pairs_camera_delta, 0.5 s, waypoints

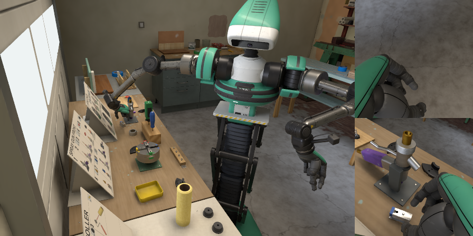R -376 -11 1664, -27 67 69, 79 -25 55, 17, tips 15 24 124, 15 69 125, 6 44 74, -10 40 66, -22 39 60. L 486 236 869, -2 100 -3, -80 -4 -59, 13, tips 15 -27 124, 15 -66 125, 7 -44 74, -10 -40 66, -22 -39 60. Base. Camera 832, 3 -89 -45

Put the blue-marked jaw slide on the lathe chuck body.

R: position x=+6 y=+29 z=+34 rotation rx=+0.1 ry=-1.5 rz=-0.7 grip=-1 thumb thumb_x=+0 thumb_y=+0 thumb_z=+0 index index_x=+0 index_y=+0 index_z=+0 middle middle_x=+0 middle_y=+0 middle_z=-1 ring ring_x=+0 ring_y=+0 ring_z=+0 little little_x=+1 little_y=+1 little_z=+0 | L: position x=+0 y=+0 z=+0 grip=-1 thumb thumb_x=+0 thumb_y=+0 thumb_z=+0 index index_x=+0 index_y=+0 index_z=+0 middle middle_x=+0 middle_y=+1 middle_z=-1 ring ring_x=+0 ring_y=+0 ring_z=+0 little little_x=+0 little_y=+0 little_z=+0 | base forward=+0 left=+0 turn_left=+0.0
